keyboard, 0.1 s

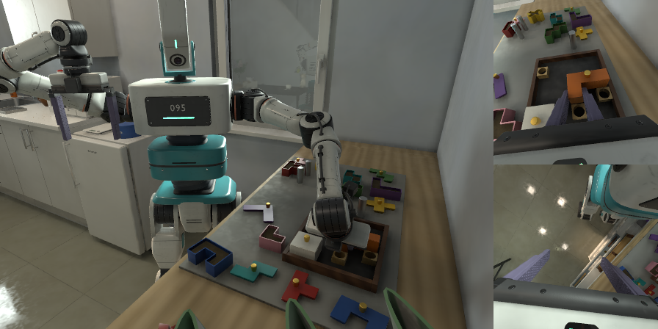R -435 233 791, 0 100 0, 100 0 0, 128. L 245 486 635, 34 71 61, 87 0 -49, 32. Base. Camera 537, 0 38 92, 100 1 0

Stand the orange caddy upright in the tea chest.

L> d1 f2 s1 x32
